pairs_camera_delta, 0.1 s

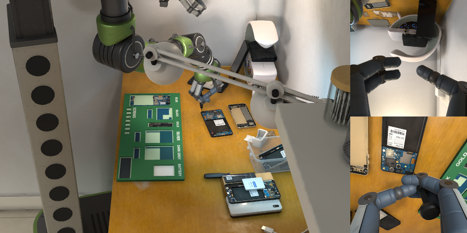R 100 -52 1786, -3 81 59, -87 26 -41, 0, tips 0 4 125, 12 -2 128, -12 3 128. L 95 -357 1783, 76 57 31, 8 -55 83, 24, tips 0 21 130, 12 -20 130, -12 -20 130. Base. Camera 1054, 0 -81 -58

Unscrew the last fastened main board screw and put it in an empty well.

R: position x=+3 y=+2 z=-4 rotation rx=-0.2 ry=+23.5 rz=+17.0 thumb thumb_x=+0 thumb_y=+9 thumb_z=-7 index index_x=+0 index_y=-10 index_z=-6 middle middle_x=+0 middle_y=-7 middle_z=-5 | L: position x=+0 y=+0 z=+0 grip=+1 thumb thumb_x=+0 thumb_y=+0 thumb_z=+0 index index_x=+0 index_y=+0 index_z=+0 middle middle_x=+0 middle_y=+0 middle_z=+0 | base forward=+0 left=+0 turn_left=+0.0
